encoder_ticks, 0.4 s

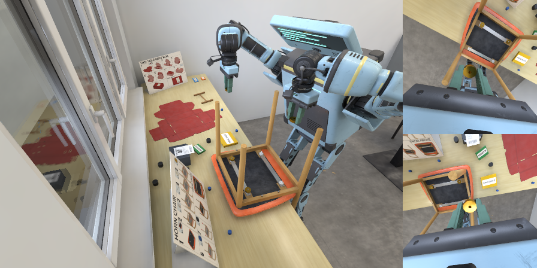R joints 150 36 -110 97 124 -93 69, 449 -182 464, 1 0 -100, -22 -98 0, 29. L joints 149 39 -101 109 125 -95 68, 386 165 465, 0 0 -100, -1 -100 0, 29. Torso joints 472. Base. Camera 988 604 945, -34 -71 -62, -88 48 -6
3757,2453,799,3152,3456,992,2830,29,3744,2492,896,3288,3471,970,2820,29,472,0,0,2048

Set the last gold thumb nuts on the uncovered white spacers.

3782,2483,846,3276,3490,991,2806,0,3742,2492,895,3288,3471,971,2819,0,472,0,0,2048
